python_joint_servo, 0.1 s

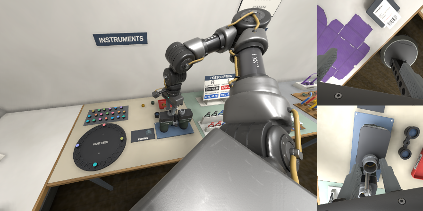R joints 131 54 -128 136 -71 13 83, 383 -352 1042, 0 0 -100, 99 -11 0, 33. L joints -3 142 2 102 -73 50 112, 372 529 1269, 0 0 -100, 0 -100 0, 110. Torso joints 764. Base. Head -39 44. Camera 114 -52 1463, 56 -45 -70, -63 -78 0
right.servo_j([2.279, 0.934, -2.242, 2.369, -1.234, 0.228, 1.442])
right.gripper.move(0.033)
left.servo_j([-0.051, 2.481, 0.040, 1.775, -1.276, 0.874, 1.958])
left.gripper.move(0.110)
torso.move(0.764)
base.move(0.000, 0.000, 0.000)
head.move(-0.679, 0.769)

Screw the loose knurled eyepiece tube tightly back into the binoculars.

right.servo_j([2.295, 0.931, -2.242, 2.368, -1.237, 0.246, 0.890])
